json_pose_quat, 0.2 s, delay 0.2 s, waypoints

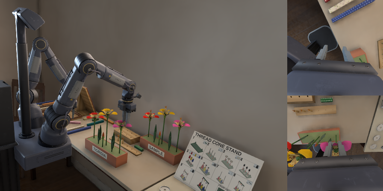R 439 -327 284, 1 3 -100, 5 -100 -3, 19. L 302 118 182, 0 0 -100, 86 -50 -1, 50. Base. Camera -552 -1445 925, 68 67 -30, 72 -69 8
{"right": {"position": [0.439, -0.327, 0.284], "rotation": [0.014, -1.000, -0.023, -0.004], "gripper": 0.019}, "left": {"position": [0.302, 0.118, 0.182], "rotation": [0.003, -0.867, -0.499, 0.001], "gripper": 0.050}, "base": [0.000, 0.000, 0.000]}

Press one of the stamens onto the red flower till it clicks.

{"right": {"position": [0.440, -0.326, 0.284], "rotation": [0.008, -1.000, -0.026, -0.002], "gripper": 0.027}, "base": [0.000, 0.001, -0.001]}
